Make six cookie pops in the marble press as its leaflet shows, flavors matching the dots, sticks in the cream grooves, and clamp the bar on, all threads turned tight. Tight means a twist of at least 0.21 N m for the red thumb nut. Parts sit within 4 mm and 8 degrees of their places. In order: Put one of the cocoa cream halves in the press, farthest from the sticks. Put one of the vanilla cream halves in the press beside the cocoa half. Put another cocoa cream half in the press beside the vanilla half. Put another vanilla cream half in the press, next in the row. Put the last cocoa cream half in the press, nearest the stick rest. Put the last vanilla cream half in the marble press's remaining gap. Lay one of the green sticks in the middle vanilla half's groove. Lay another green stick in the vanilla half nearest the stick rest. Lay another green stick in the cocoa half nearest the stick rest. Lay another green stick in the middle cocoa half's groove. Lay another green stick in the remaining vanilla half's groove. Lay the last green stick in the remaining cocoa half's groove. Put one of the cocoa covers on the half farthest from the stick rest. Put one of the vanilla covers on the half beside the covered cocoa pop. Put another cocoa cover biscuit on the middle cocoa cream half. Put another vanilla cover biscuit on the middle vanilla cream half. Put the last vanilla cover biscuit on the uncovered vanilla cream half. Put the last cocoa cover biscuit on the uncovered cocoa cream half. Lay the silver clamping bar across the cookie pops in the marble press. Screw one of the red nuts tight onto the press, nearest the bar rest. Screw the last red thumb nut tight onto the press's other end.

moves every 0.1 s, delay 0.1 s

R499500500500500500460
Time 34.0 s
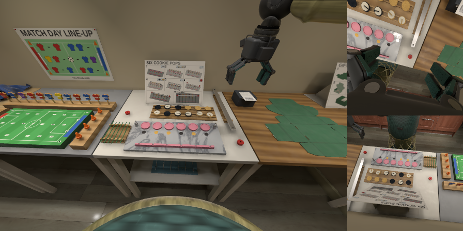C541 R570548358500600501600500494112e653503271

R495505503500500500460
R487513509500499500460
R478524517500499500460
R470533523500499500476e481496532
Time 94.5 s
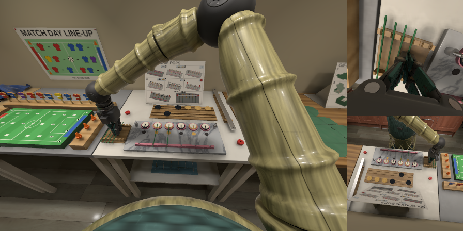C541 R423615356500600501600500493003e526499332

R500499500
R500495500
R501489499
R506480498
R515474497e521486495
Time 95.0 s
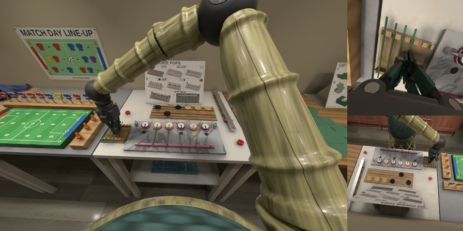C541 R423611355500600501600500493003e528496330

R533478494e536483495
R550488491e547482493
R557497490e550485493
R556502490e547488493
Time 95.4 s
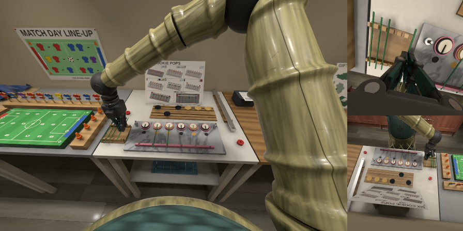C541 R436604353499600502600501493003e541490328

R544507492e536493495
R531508494499499499500
R516506497
R505502499
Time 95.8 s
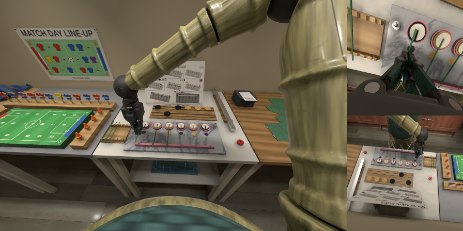C541 R457606349499600501600501494003e558487325

hold
hold
R499505500
R499510500
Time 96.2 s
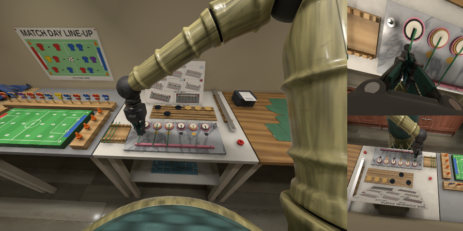C541 R457607349500600501600500494003e558487325

R499512500
R500510500
R501507500
R500505500
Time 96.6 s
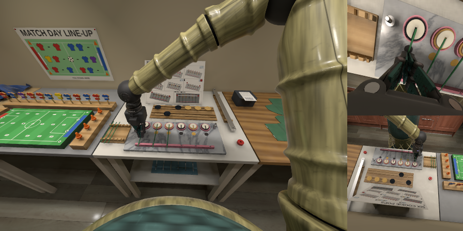C541 R457611349500600500600500494003e556488326

R500503500
R500502500
hold
hold
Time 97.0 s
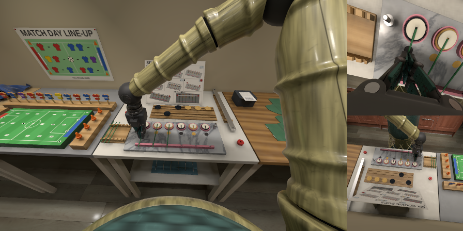C541 R457613349500600501600500494003e555488327

R500500500500500500510
R500500500500500500509
hold
hold
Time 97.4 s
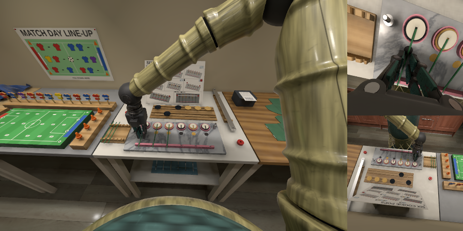C541 R457613349500600501600500494015e555488327

R500499500
R500495500e504500500
R498490500e504499499
R487488502e495499500
R473488505e482501501
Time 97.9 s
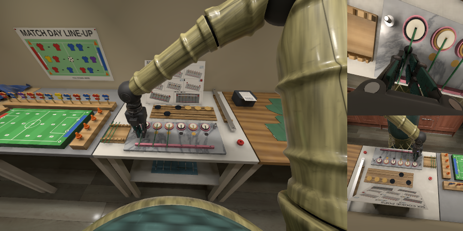C541 R457611349500600501600500494015e556488326

R456492507e466507505
R444497509e454512507
R440500510e450515507
R443501509e452516505
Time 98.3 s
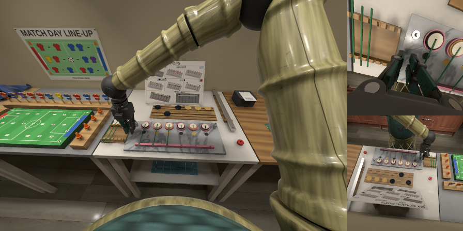C541 R439607352500600500600500494015e542491329

R454501507e462514502
R467500505e473511501
R483500503e487505500
R495500501501500501500e497500500
